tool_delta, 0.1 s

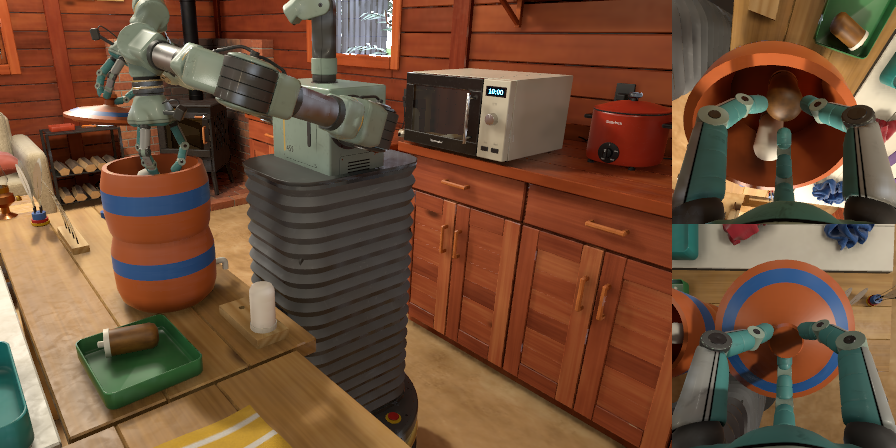R -565 151 1318, -43 84 -33, -20 27 94, 28, tips 0 -21 145, 20 13 146, -17 11 145. L -366 268 1046, 5 100 -6, -9 -6 -99, 41, tips 0 28 147, 25 -14 147, -24 -14 146. Base. Camera 579, 0 35 94, 100 0 0

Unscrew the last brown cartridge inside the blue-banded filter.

R500500498500500500485t501523488i458480466m540481464 L500500500500500577499t500500500i500500500m500500500 B500500500
